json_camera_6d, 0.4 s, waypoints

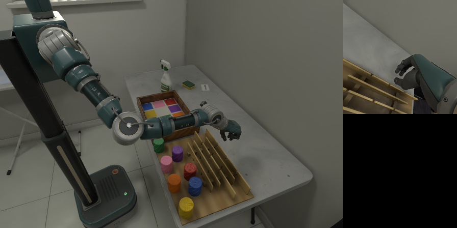R 264 112 876, 9 76 65, 94 -27 19, 10, tips 15 34 125, 24 60 125, 6 59 125, -10 40 66, -21 39 59. Base. Camera 815, 0 -78 -63
{"arm": {"position": [0.264, 0.112, 0.876], "rotation": [-0.323, -0.594, 0.736, 0.942, -0.274, 0.192], "gripper": 0.010, "thumb": [0.015, 0.034, 0.125], "index": [0.024, 0.060, 0.125], "middle": [0.006, 0.059, 0.125], "ring": [-0.010, 0.040, 0.066], "little": [-0.021, 0.039, 0.059]}, "base": [0.000, 0.000, 0.000]}

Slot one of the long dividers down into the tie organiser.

{"arm": {"position": [0.269, 0.198, 0.943], "rotation": [-0.336, -0.592, 0.732, 0.937, -0.291, 0.195], "gripper": 0.010, "thumb": [0.015, 0.034, 0.125], "index": [0.024, 0.060, 0.125], "middle": [0.006, 0.059, 0.125], "ring": [-0.010, 0.040, 0.066], "little": [-0.021, 0.039, 0.060]}, "base": [0.000, 0.000, 0.000]}
